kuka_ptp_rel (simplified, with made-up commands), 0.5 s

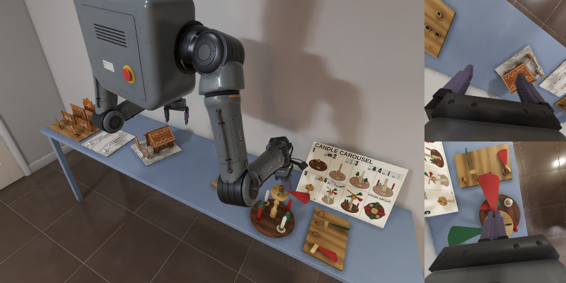R joints -20 25 2 103 -16 -82 -76, 330 -436 1013, 6 -37 -93, -99 -15 -1, 3. L joints -20 -5 0 122 -20 -103 47, 310 205 1095, 0 0 -100, -48 88 0, 94. Torso joints 742. Base. Camera -428 -594 1755, 64 49 -59, 62 -78 4

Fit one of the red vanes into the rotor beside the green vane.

R: PTP_REL {A1 -4.48, A2 9.17, A3 -0.53, A4 2.28, A5 -12.61, A6 18.26, A7 -16.46}
R: GRIP(0.0)
L: PTP_REL {A1 0.06, A2 -0.02, A3 -0.07, A4 0.00, A5 0.01, A6 -0.06, A7 0.05}
